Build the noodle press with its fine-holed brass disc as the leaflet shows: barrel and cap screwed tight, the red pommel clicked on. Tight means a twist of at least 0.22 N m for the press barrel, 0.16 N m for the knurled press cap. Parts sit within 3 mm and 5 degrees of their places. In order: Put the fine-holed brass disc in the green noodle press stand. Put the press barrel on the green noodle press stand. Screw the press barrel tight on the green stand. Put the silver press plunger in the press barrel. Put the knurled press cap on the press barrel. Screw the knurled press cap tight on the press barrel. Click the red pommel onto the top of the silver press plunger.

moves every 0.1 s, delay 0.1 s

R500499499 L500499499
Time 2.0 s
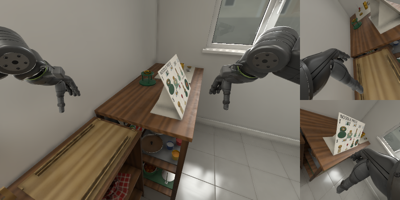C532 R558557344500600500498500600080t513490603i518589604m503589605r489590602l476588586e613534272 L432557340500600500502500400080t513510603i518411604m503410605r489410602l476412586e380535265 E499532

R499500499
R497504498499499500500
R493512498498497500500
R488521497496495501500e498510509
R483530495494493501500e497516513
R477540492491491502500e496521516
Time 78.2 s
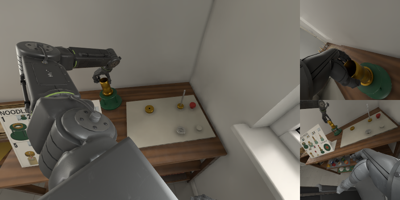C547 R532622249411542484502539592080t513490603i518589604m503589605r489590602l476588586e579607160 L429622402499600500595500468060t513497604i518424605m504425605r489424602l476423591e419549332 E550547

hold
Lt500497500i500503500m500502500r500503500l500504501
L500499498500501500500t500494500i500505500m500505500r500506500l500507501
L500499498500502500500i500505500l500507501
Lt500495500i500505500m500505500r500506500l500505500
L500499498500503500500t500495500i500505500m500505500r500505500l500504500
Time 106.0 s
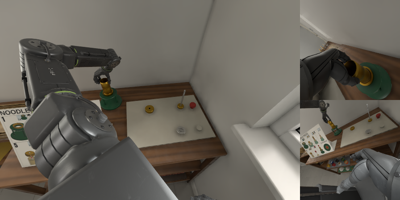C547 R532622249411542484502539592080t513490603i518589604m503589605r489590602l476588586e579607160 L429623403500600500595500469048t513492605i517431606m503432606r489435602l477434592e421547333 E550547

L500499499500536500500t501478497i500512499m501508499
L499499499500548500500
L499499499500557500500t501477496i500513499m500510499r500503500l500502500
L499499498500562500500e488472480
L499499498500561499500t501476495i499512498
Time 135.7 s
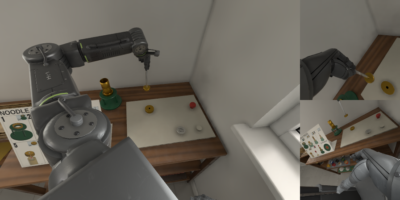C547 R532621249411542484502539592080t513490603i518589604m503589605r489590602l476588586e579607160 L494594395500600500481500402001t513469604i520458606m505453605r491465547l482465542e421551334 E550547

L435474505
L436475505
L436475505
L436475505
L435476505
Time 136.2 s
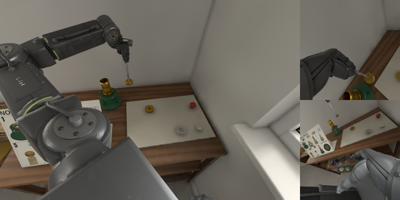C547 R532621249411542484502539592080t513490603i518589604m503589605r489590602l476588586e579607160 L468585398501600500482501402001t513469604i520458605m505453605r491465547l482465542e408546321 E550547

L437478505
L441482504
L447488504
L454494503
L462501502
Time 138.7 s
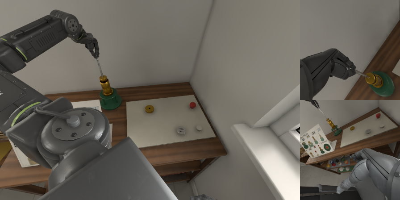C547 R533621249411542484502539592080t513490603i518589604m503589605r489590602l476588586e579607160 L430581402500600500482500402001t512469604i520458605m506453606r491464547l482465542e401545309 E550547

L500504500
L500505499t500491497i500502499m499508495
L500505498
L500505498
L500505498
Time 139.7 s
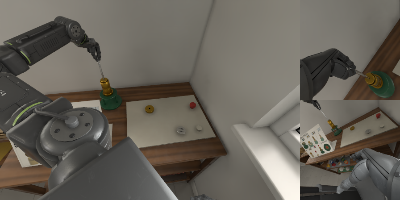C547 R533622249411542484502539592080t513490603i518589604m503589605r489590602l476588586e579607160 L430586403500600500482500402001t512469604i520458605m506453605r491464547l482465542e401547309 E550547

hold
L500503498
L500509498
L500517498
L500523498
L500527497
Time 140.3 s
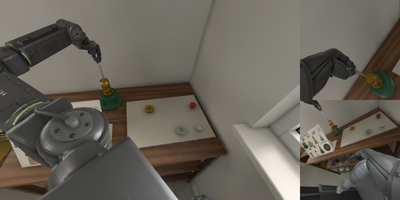C547 R533622249411542484502539592080t513490603i518589604m503589605r489590602l476588586e579607160 L430588403500600500482500402001t512469604i520458605m506453605r491464547l482465542e401547309 E550547

L500529496
L500529496
L499529496
L499526497
L499522497500500501500t501491497i500501500m499508496
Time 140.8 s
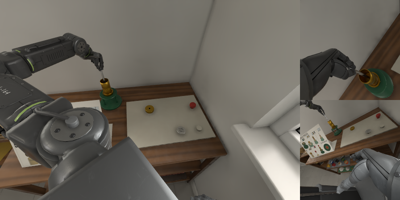C547 R533622249411543484502539592080t513490603i518589604m503589605r489590602l476588586e579607160 L430600403500600500482500402001t512469604i520458605m506453605r491464547l482465542e401548309 E550547

L500516498
L500510498
hold
hold
hold
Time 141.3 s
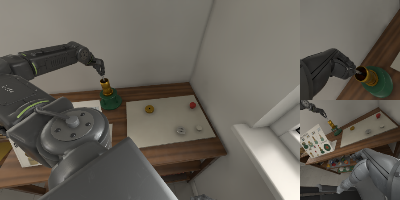C547 R533622249411542484502539592080t513490603i518589604m503589605r489590602l476588586e579607160 L429608402499600500482500402001t513469604i521458606m506453605r491464547l482465542e401548310 E550547

hold
L501499498t500494499i499501500m499505498
Lt500499500i500501500m500501500
Lt500501500i500499500m500499500
L500497499t500502500i500498500m500499500
L500492499500499500500i501495501m500498500
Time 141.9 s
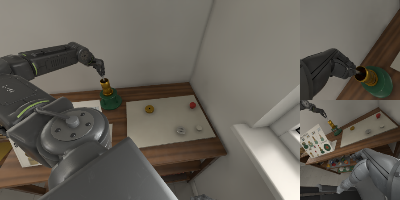C547 R533622249411542484502539592080t513490603i518589604m503589605r489590602l476588586e579607160 L429609402499600500482500402002t513470605i521458606m506452606r491464547l482465542e401548310 E550547

L501487499500498500500t500502499i501495500m500497499
L508484496500496500500t500506499i502488500m500493499r500500501l500501501
L517487493500494500500t500511500i501483500m500489500r500503503l500502504e500499500
L532500489500492500500t500516500i501479499m500485500r500502505l500501503e502501504
L543515486500491500500t499518500i499480499m500483500r500501503l501502503
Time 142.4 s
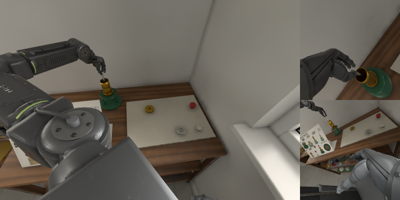C547 R533622249411542484502539592080t513490603i518589604m503589605r489590602l476588586e579607160 L432604402499600500486500401018t513477604i521449606m506444605r491465548l482466544e401547310 E550547

L550527484500490499500t499518500i498482499m500483500r500500502l501501504
L553533484500490499500t500518500i499483500m500483500r500500502
L553535484500490499500t500511500
L552536483500490500500i500494500r500500502
L552537483500490500500r500500502l500500501
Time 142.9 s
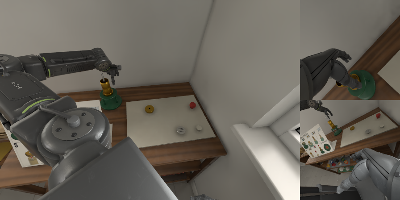C547 R532622249411543484502539592080t513490603i518589604m503589605r489590602l476588586e579607160 L450614396500600500500500400072t513504605i520419606m506419605r491466553l482468549e405549316 E550547

L552537483500490500500
L552538483501490499500t500499500
L551538483501489499500r500500501
L551538483501489499500
L551538484500489500500
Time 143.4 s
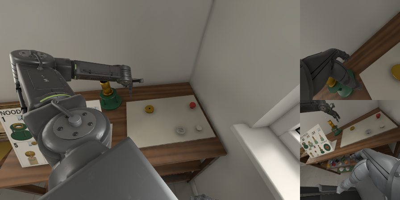C547 R532622249411543484502539592080t513490603i518589604m503589605r489590602l476588586e579607160 L471630390500600500514500401074t512504605i520417606m506417605r492466555l482468550e416553330 E550547

L550539484500490500500
L548539484500490500500
L542536485500491500500
L534531487500493500500e544517517
L523523491500495500500
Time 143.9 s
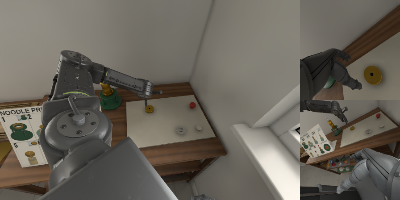C547 R532622249411543484502539592080t513490603i518589604m503589605r489590602l476588586e578607160 L491647384500600500529500404073t512504605i520417606m506417605r492466555l482468550e436561343 E550547

L513516494501496500500
L506509497
hold
hold
hold
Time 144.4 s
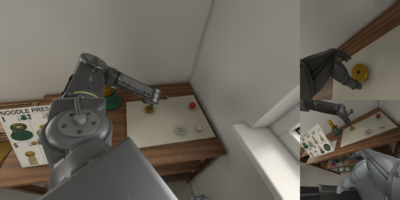C547 R532622249411542484502539592080t513490603i518589604m503589605r489590602l476588586e578607160 L497654382500600500534500406073t512504605i520417606m506417605r492466555l482468550e445565346 E550547

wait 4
L499499500
hold
hold
hold
L500504499
L500508499
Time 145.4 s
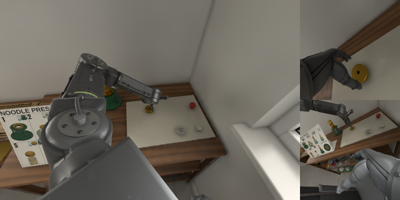C547 R532622249411542484502539592080t513490603i518589604m503589605r489590602l476588586e578607160 L497654382500600500534500406073t512504605i520417606m506417605r492466555l482468550e445565346 E550547

L500514499
L500518499
L500519498
L500518498
L500514499500500499500
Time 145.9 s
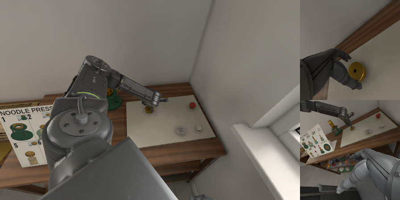C547 R532622249411542484502539592080t513490603i518589604m503589605r489590602l476588586e578607160 L497660382500600500534500406073t512504605i520417606m506417605r492466555l482468550e448568346 E550547

L500510499
hold
hold
hold
L500500499
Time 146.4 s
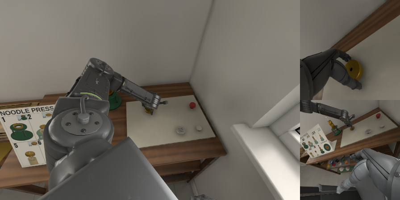C547 R532622249411542484502539592080t513490603i518589604m503589605r489590602l476588586e578607160 L497664382501600500534500406073t512504605i520417606m506417605r492466555l482468550e450570346 E550547

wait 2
Lt500495500i500504500m500505500
hold
Lt500496500i500504500m500505500
Lt500496500i500504500m500505500
Lt500496500i500504500m500505500
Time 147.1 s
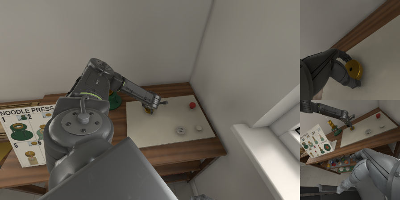C547 R532622249411542484502539592080t513490603i518589604m503589605r489590602l476588586e578607160 L497664382501600500534500406064t513499605i520422606m506422605r492466555l482468550e450570346 E550547

Lt500496500i500504500m500505500
Lt500496500i500504500m500505500
Lt500501500i500504500m500505500
Li500504500m499500500
Li500504500m500499500
Lt500498500i500499500m500501500
Lt501489500i499503500m500506500r500500499l500499499
Lt501479499i499508500m500510499r500500497l501500498
Lt501474498i499512499m500512498l501500498
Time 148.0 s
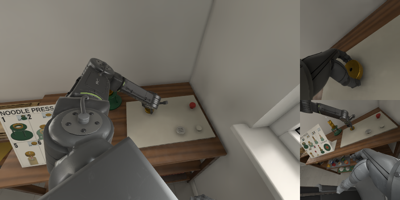C547 R532622249411542484502539592080t513490603i518589604m503589605r489590602l476588586e578607160 L497664382501600500534500406055t513496605i520429606m505428605r492466555l482467550e450570346 E550547

Lt501476497m500512497r500500498l501500498
Lt501475496i499513498m500514497r500500498l501500498
L499497499r500500498
L499493499500499500500t501475497r500500498l500500498
L497485501
L494477504500498500500r500500498l500500498
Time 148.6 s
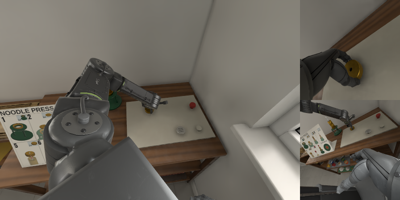C547 R532622249411542484502539592080t513490603i518589604m503589605r489590602l476588586e578607160 L497664382501600500534500406052t513495605i520430605m506429605r492467551l483467546e450570346 E550547

L487469510500497500500
L480462518500497500500
L472458523500496500500i499511499m499512498r500499499l500499499
L466455527500496501500
L462453528500495500500
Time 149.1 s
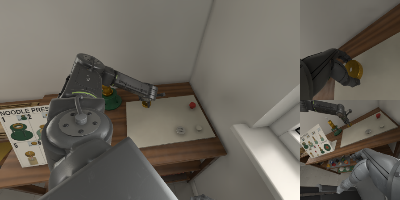C547 R532622249411542484502539592080t513490603i518589604m503589605r489590602l476588586e578607160 L491652388501600500537500407052t513495605i520431605m505430605r492467549l482467544e441564345 E550547

L460453528500495500500
L459452526500495500500m500513497r500499499l500499499
L458452523500495501500
L457452521500495501500
L456451518500495500500
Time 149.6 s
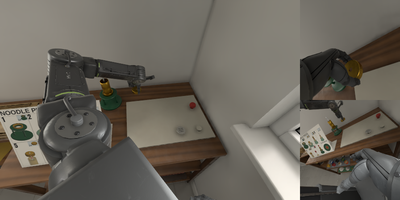C547 R532622249411542484502539592080t513490603i518589604m503589605r489590602l476588586e578607160 L476633399500600499544499410052t513495605i520430605m505430605r492465548l482465543e429557339 E550547

L455451515500495500500r499499499
L455450512501495500500e475494480
Re501502501 L454450509501495501500e476498480
L454450505500495500500
L453451501500495500500
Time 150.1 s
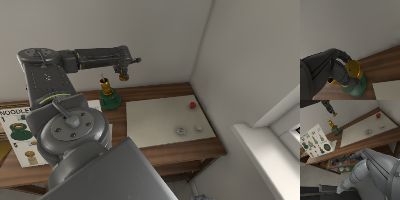C547 R532621249411542484502539592080t513490603i518589604m503589605r489590602l476588586e579607160 L458613406500600500550500413052t513495605i520430605m505430605r491464547l482465543e418553331 E550547

Re500499500 L451454496500495500500e479491478
L449461492500495501500e479484475
L448471488500496501500e480480475
L455487487500496501500t500475496e484479478
L468505489e489483483
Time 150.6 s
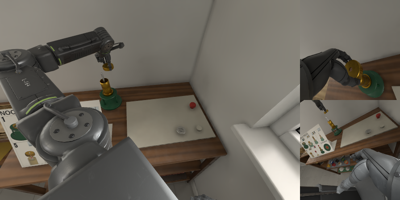C547 R532622249411542484502539592080t513490603i518589604m503589605r489590602l476588586e579607160 L440598405500600499555499417052t513495605i520430605m505430605r491464547l482465543e409549322 E550547

L481515492500497500500
L491517495
L497512497
hold
L500502498
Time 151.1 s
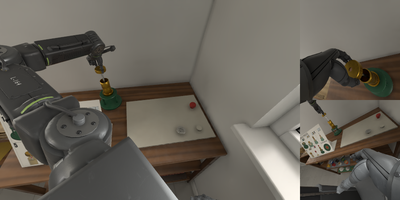C547 R532621249411542484502539592080t513490603i518589604m503589605r489590602l476588586e579607160 L429601402500600499559499419052t512495604i520430605m505429605r491464547l482465543e406545317 E550547

hold
hold
hold
L501500499
L501501499
L501505499
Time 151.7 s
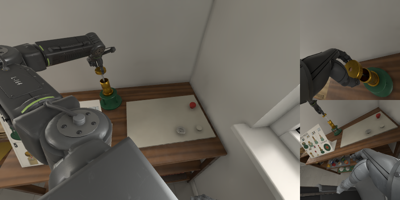C547 R532621249411542484502539592080t513490603i518589604m503589605r489590602l476588586e579607160 L429602402500600499559499419052t512495604i520430605m505429605r491464547l482465543e406545318 E550547

L500508498
L500511498
L500513498
L500517499
L500520498
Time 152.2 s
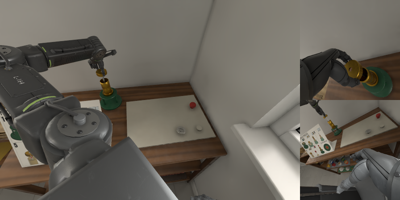C547 R532621249411542484502539592080t513490603i518589604m503589605r489590602l476588586e579607160 L429606403500600499558499419052t512495604i520430605m505429605r491464547l482465543e407545318 E550547

L500522498
L500521498
L500517499
L500512498
L500507498
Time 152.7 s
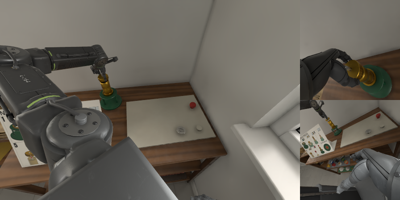C547 R533621249411542484502539592080t513490603i518589604m503589605r489590602l476588586e579607160 L429615403500600499559499419052t512495604i520430605m505429605r491464547l482465543e408546320 E550547

hold
hold
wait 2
L500499499
L500501499
L500503498
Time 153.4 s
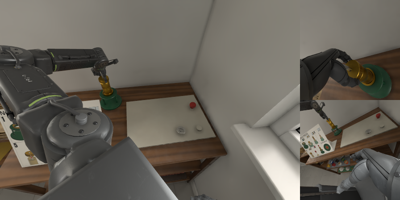C547 R533621249411542484502539592080t513490603i518589604m503589605r489590602l476588586e579607160 L429617403500600499559499419052t512495604i520430605m505429605r491464547l482465543e408546321 E550547

L500504498
L500504498
L500504498
L500503498
hold
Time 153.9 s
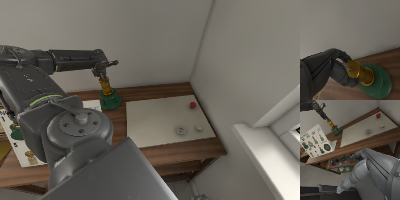C547 R533621249411542484502539592080t513490603i518589604m503589605r489590602l476588586e579607160 L429619403500600499559499419052t512494604i520430605m505429605r491464547l482465543e409546321 E550547

L500498498t502476497i498512499m501513497
hold
hold
hold
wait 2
L500499498500509500500
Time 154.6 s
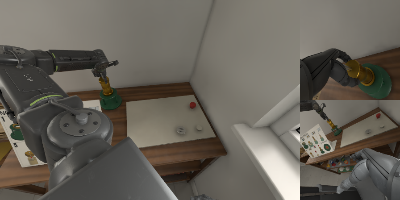C547 R533621249411542484502539592080t513490603i518589604m503589605r489590602l476588586e579607160 L429619402500600499559499419052t512494604i520430605m506429605r491464547l482465543e409546321 E550547

L500499498500521500500
L501499498500537500500
L501499498500549500500
L501499497500554499500
L500499498501554499500t502477498e493497489
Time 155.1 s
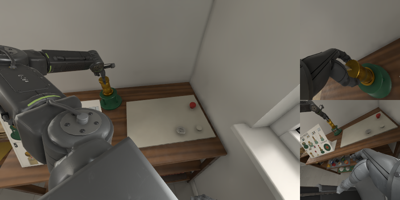C547 R533621249411542484502539592080t513490603i518589604m503589605r489590602l476588586e579607160 L430619403499600498529499404052t512494604i519430605m506429605r491464547l482465543e406544318 E550547

L499499498501551499500
L499499499502550500500
L499499499501551500500
L500499499501555499500
L501499498500559498500t499478497i499513499
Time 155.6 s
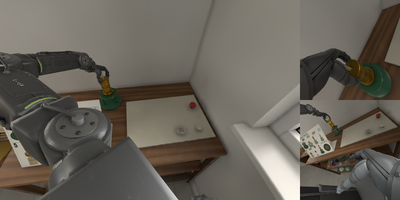C547 R532622249411542484502539592080t513490603i518589604m503589605r489590602l476588586e579607160 L429619402498600499458498409052t514494605i519429605m506429605r491464547l482465543e404548315 E550547

L501500498500561498500
L500500498501560498500
L500499499501552498500
L500498499501541499500
L500498499501525500500
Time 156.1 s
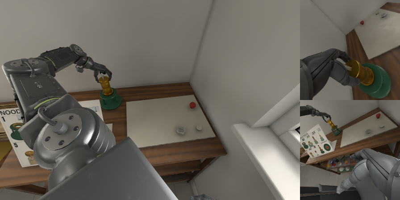C547 R532622249411543484502538592080t513490603i518589604m503589605r489590602l476588586e579607160 L429619402499600500405499468052t513494605i520429605m506429605r491464547l482465543e413557327 E550547

L500498499500513500500
hold
hold
hold
hold
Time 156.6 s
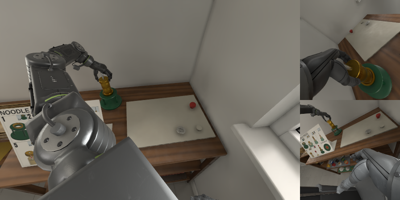C547 R532621249411542484502539592080t513490603i518589604m503589605r489590602l476588586e579607160 L429619402500600500401500489052t514494605i520430605m506429605r491464547l482465543e420557333 E550547

L500499499t499488500i500506500m500506500
L500499499500499500500t499500500i500500501m500501500
L499499499500496500500t500501500i500499500m500499500
L499500499500492500500t500501500i499499500m500498500
L499500499500484500500t500501500i499498500m500498500
L499500499500475500500t500502500i500498500m500498500
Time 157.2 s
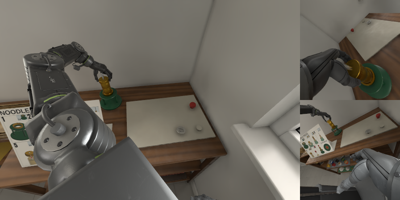C547 R532621249411542484502539592080t513490603i518589604m503589605r489590602l476588586e579607160 L429619402499600500401499484057t514497605i520427606m506427605r491464547l482465543e419557332 E550547

L499499498501460500500t500505500i500493500m500495500r500500502l500500502
L500498498501448500500t499503500i500494500r500501503l500501503
L500496498502439500500m499496500r500502506l501502505
L500495498502436500500l500501503e478471469
L501495499503439499500r500500503l500500503e490462484
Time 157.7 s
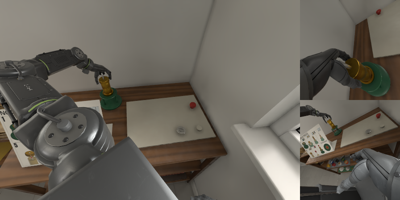C547 R533621249411542484502539592080t513490603i518589604m503589605r489590602l476588586e579607160 L429620402498600498431497428067t513501605i520421606m506421605r491466552l482467547e407555319 E550547

L503496499503445499500r500500502l500500502e500461496
L505498499502448499500e505471503
L505499499502446499500r500500502e507486508
L503498500502441499500l501500501e508500512
L501497501503436500500
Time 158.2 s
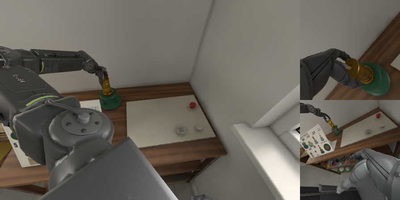C547 R532621249411542484502539592080t513490603i518589604m503589605r489590602l476588586e579607160 L429619402499600497502497400067t513501605i520420606m505421605r491466555l482467549e405543316 E550547

L500497501503436501500
L499497501502444502500
L499498499501456502500
L500499498501472501500
hold
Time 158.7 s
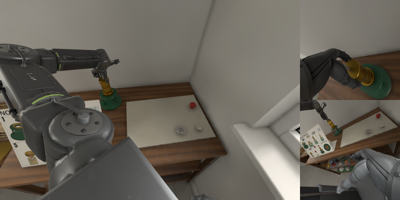C547 R532622249411542484502539592080t513490603i518589604m503589605r489590602l476588586e579607160 L429619402500600500571499430067t513501605i520420606m505421605r491466555l482467550e410546323 E550547

hold
hold
hold
L499499499i500499500m500501500
L499499499499501500500t500496500i500503500m500505500
L499499499499502500500
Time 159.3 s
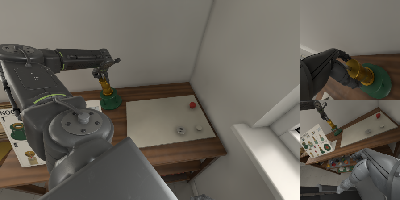C547 R532622249411542484502539592080t513490603i518589604m503589605r489590602l476588586e579607160 L429619402500600500577500436067t513501605i520420606m505421605r491466555l482467550e412547325 E550547

L500499499500502500500t500496500m500505500
L500499499500503500500t500496500i500503500m500505500
L500499498500505500500t500496500m500505500
L500499498500509500500t500501500i500503500m501500500
L500498498500514500500i500503500
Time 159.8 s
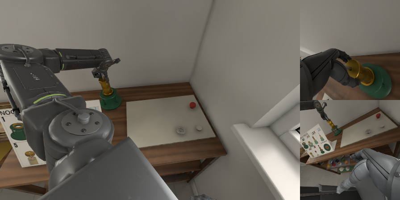C547 R532622249411542484502539592080t513490603i518589604m503589605r489590602l476588586e579607160 L429619402500600499574499433057t513496605i520425606m505427605r491466555l482467550e412547325 E550547

L500498499500524500500t499501500
L500499499500535500500i500503500
L500499498500547500500m499500500e485491479
L500499497500555499500t500496500i500500499m499502500
L499499497501556499500t500487500i500504500m499506500r500500498l500500499
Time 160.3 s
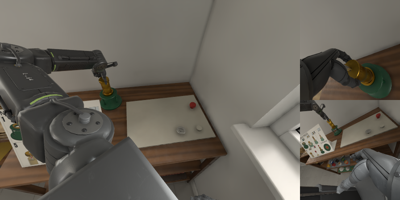C547 R532622249411542484502539592080t513490603i518589604m503589605r489590602l476588586e579607160 L429619402499600498545499411057t513497605i520428606m506427605r491466555l482467550e408544320 E550547

L499498498501554499500t501479499i500509500m500511499l500500498e492496487
L498497499502551499500t501479498i499511500m500512498r500500497
L498497501502549499500t501479497i499514499m500515497l501500498
L499498501502549499500r500500498l501500498
L500498500502553499500t499479497m500513498r500500498
